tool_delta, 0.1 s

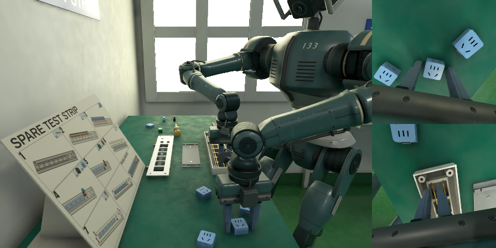R 132 373 765, -1 100 0, -100 -1 0, 13. L 122 386 465, 0 100 1, 99 0 14, 50. Base. Camera 402, 0 30 96, 100 0 0

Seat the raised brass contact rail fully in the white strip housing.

L500500500500500500460
